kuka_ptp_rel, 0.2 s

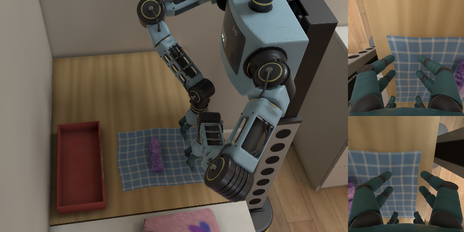R joints 78 -4 -127 112 62 -62 -51, 196 34 40, 0 0 -100, -100 4 0, 57, tips 19 -37 131, 19 37 131, -19 37 131, -19 -37 131. L joints 64 53 -124 136 -144 69 97, 202 165 40, 0 0 -100, 100 -4 0, 45, tips 19 31 131, 19 -31 131, -19 -31 131, -19 31 131. Torso joints 758. Base. Camera 493 927 1230, -15 -63 -76, -98 17 5

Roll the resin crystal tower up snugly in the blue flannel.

R: PTP_REL {A1 -1.40, A2 -0.06, A3 -1.56, A4 -2.49, A5 -0.98, A6 1.66, A7 -1.53}
R: GRIP(48.0)
L: PTP_REL {A1 -0.77, A2 -1.89, A3 -0.78, A4 -3.24, A5 -0.61, A6 -1.98, A7 0.55}
